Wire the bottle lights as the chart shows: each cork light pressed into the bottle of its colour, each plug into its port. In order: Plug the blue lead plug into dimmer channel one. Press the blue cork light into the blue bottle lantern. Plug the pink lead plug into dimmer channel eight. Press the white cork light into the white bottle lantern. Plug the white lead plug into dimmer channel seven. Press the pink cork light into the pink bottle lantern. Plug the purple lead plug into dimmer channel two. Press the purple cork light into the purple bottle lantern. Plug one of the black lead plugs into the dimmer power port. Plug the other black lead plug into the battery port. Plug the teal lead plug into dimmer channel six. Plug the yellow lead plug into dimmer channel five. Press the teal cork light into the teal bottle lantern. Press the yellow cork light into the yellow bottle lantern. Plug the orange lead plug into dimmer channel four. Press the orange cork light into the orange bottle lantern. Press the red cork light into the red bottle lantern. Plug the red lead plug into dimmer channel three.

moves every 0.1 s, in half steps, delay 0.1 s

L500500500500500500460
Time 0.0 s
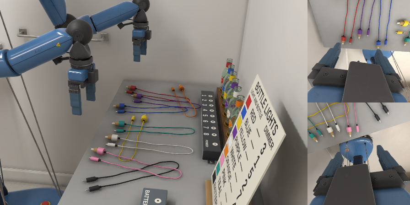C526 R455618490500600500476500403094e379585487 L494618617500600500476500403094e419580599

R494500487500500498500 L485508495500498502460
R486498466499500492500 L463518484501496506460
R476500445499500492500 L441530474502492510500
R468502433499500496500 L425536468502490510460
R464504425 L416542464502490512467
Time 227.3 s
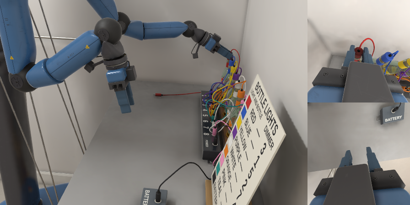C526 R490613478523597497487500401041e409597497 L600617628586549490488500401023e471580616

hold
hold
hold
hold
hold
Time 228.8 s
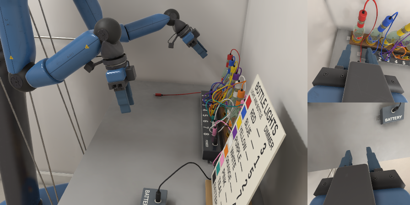C526 R490613478523597497487500401041e409597497 L566620631564577493489500401041e453590614

L439556489507498556500
L443558487505498556500
L443556487505498556500
L441554485505498556500
L441552485505500556500
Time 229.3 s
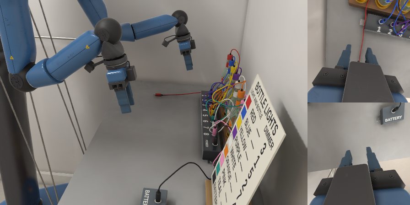C526 R490613478523597497487500401041e409597497 L549635627517599499490500400041e462586613

L443550485505500556500
L443548487505498554500
L447542487505498550500
L451538489504498546500
L459530490502500538500
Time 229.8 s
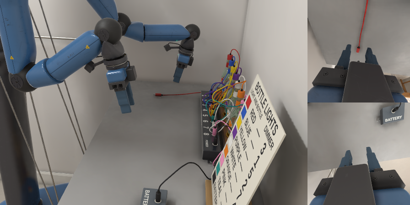C526 R490613478523597497487500401041e409597497 L534648624468595503492500400041e475578612

L470520494502500528500
L484512497501500516500
L494504498500500506500
hold
hold
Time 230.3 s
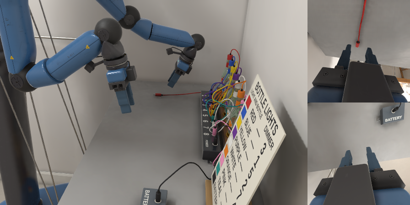C526 R490613478523597497487500401041e409597497 L530652623455589504491500400041e482573612

hold
L482512501500500502492
L466524504500500504500
L452536507500500506500
L450542507500500506500
L458544504500500506500
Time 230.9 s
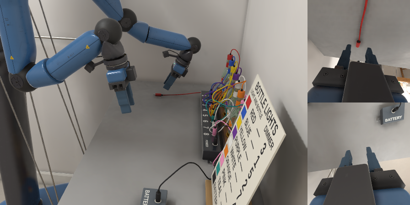C526 R490613478523597497487500401041e409597497 L522658624452588504492500400034e476577612

L472542502500500506500
L486532501
L496518500
L500508500
L498502500
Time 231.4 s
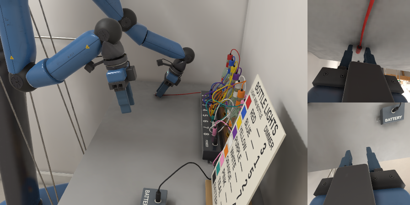C526 R490613478523597497487500401041e409597497 L517666624449586504492500400033e479575613

hold
hold
L500500500500500500467
hold
hold
hold
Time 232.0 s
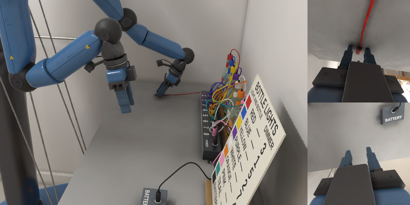C526 R490613478523597497487500401041e409597497 L517666624449586504492500400033e479575612

hold
hold
hold
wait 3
L506480498500504496500
L510458493499508490500
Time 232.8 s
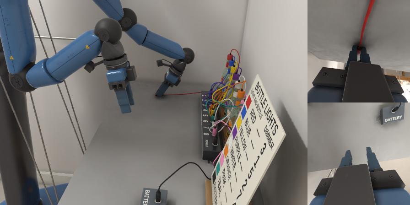C526 R490613478523597497487500401041e409597497 L517666624449586504491500400013e476577612

L515440489499510484500
L521428485497512480500
L531424474495514474500
L546430459492514464500
L561444449492510454500
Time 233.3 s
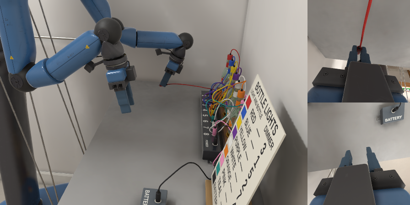C526 R490613478523597497487500401041e409597497 L524648619469595506480500402013e462587608

L569464440489506451500
L573474434487506449500
L574478432485504447500
L574478432485504445500
L572476432485504445500
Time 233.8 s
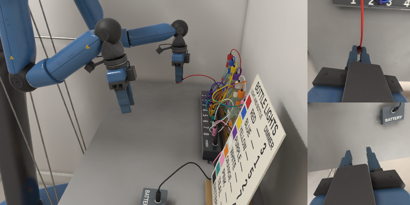C526 R490613478523597497487500401041e409597497 L543639602516599496474500403013e453591604

L577478434485504447500
L585486433485504449500
L585500443488502457500
L580516458490500466500
L567526472493500478500
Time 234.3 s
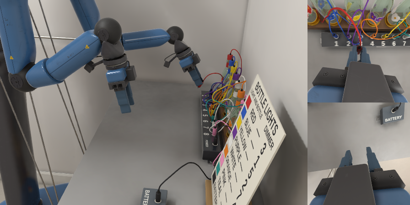C526 R490613478523597497487500401041e409597497 L565637585556581484472501404013e453591601

L549524483495500488500
L530514492498500492500
L512506497
hold
hold
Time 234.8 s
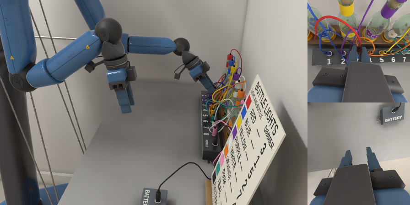C526 R490613478523597497487500401041e409597497 L574641581563575481472500404013e458589601

hold
L500508494497500490500
L499514490495500480500
L495518486492500472500
L495518484490502470500
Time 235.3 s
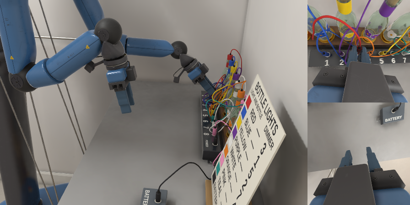C526 R490613478523597497487500401041e409597497 L574643580570568480472500404013e453591601

L493518486491502472500
L495518490493500476500
L498524496497498484500
L500530502
L501522518
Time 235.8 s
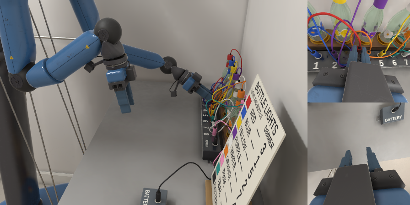C526 R490613478523597497487500401041e409597497 L573650577583551476472501404012e450592601

L504508534
L504500542
L504498542
hold
L500498498
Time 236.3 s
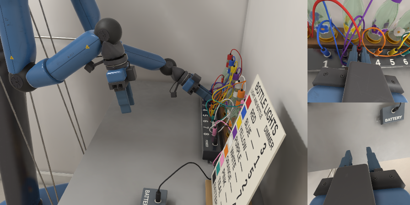C526 R490613478523597497487500401041e409597497 L574651586582551476472501404012e451591603

L497498478
L496498470
L497498478
hold
hold
